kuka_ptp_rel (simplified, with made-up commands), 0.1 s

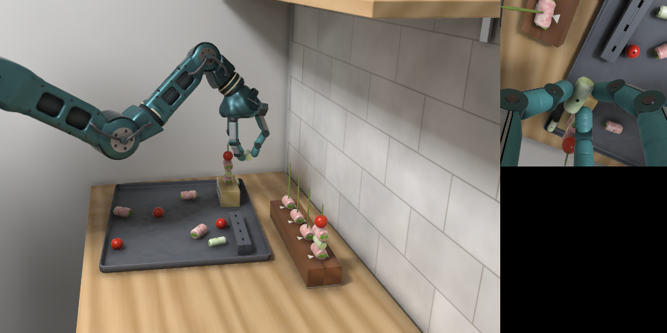R joints -24 48 81 -23 -88 -155, 631 192 177, 11 -2 -99, -98 14 -11, 22, tips 0 -21 153, 15 9 153, -16 9 152. Torso joints 692. Base. Camera 355 -980 587, 22 91 -35, 97 -24 1

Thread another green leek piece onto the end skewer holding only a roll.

PTP_REL {A1 1.94, A2 2.25, A3 -4.49, A4 1.95, A5 3.03, A6 -1.51}
GRIP(7.3)
